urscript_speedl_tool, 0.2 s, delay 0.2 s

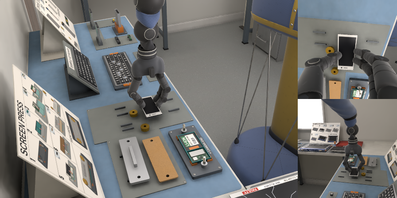R -40 655 926, -2 100 -2, 95 3 31, 33, tips 0 -28 177, 15 28 178, -15 28 178. Camera 703, -4 57 82, 100 7 0

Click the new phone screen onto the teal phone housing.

speedl(in_tool([-0.224, 0.056, -0.058, 0.45, -0.39, 0.03]), a=5)
rq_move(224)
set_thumb([0.000, 0.000, 0.000])
set_index([0.000, 0.000, 0.000])
set_middle([0.000, 0.000, 0.000])
